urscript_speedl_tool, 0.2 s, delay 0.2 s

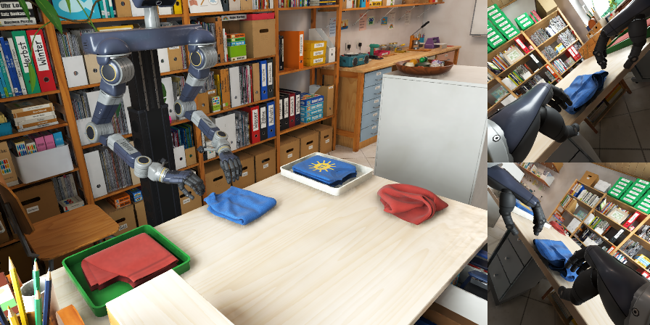R -219 670 1320, 53 84 -12, 82 -54 -18, 40, tips 15 19 124, 21 74 125, 4 74 125, -13 74 122, -28 77 109. L -93 675 1443, 16 84 -52, -25 54 80, 39, tips 15 -20 124, 21 -74 126, 4 -74 126, -13 -75 122, -28 -76 109. Base. Camera 717, -2 38 92, 100 5 0

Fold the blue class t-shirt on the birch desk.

speedl(in_tool([-0.005, 0.004, 0.026, 0.00, 0.00, 0.00]), a=5) # right
rq_move(149) # right
set_thumb([0.000, 0.000, 0.000]) # right
set_index([0.000, 0.000, 0.000]) # right
set_middle([0.000, 0.000, 0.000]) # right
set_ring([0.000, 0.000, 0.000]) # right
set_little([0.000, 0.000, 0.000]) # right
speedl(in_tool([-0.001, -0.002, 0.025, 0.00, 0.00, 0.00]), a=5) # left
rq_move(149) # left
set_thumb([0.000, 0.000, 0.000]) # left
set_index([0.000, 0.000, 0.000]) # left
set_middle([0.000, 0.000, 0.000]) # left
set_ring([0.000, 0.000, 0.000]) # left
set_little([0.000, 0.000, 0.000]) # left
set_base([0.000, 0.000, 0.00])
